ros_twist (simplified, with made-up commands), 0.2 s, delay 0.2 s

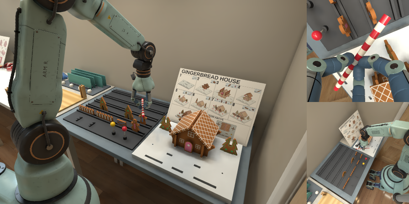R 353 -134 168, 0 1 -100, 46 -89 -1, 4, tips 0 -14 146, 6 6 144, -6 5 143. Base. Camera -268 -434 573, 81 33 -49, 38 -92 1

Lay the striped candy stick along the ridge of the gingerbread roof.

twist: {linear: {x: 0.015, y: -0.233, z: 0.038}, angular: {x: 0.00, y: -0.01, z: -0.67}}
gripper: {position: 0.000}
thumb: {thumb_x: 0.000, thumb_y: 0.000, thumb_z: 0.000}
index: {index_x: 0.000, index_y: 0.000, index_z: 0.000}
middle: {middle_x: 0.000, middle_y: 0.000, middle_z: 0.000}
cmd_vel: {linear: {x: 0.000, y: 0.000}, angular: {z: 0.00}}
